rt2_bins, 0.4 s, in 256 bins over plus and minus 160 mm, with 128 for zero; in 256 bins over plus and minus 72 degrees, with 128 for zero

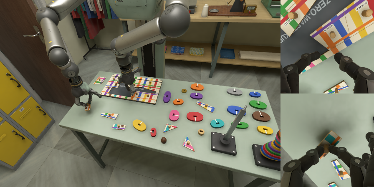R 558 -124 849, 0 -1 -100, -97 25 0, 7, tips 0 -15 145, 23 79 145, 0 9 147, -23 79 145. L 381 65 840, 0 0 -100, 54 84 0, 26, tips 0 23 145, 23 -101 131, 0 -21 146, -23 -102 129. Base. Camera 926 450 1478, -61 -35 -71, -42 90 -10

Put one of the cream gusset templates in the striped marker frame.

0 86 146 128 128 127 64 255 128 128 128 128 128 128 128 128 128 128 128 128 159 198 128 128 128 132 201 128 128 128 128 127 127 128 128 128 128 128 128 128 128 128
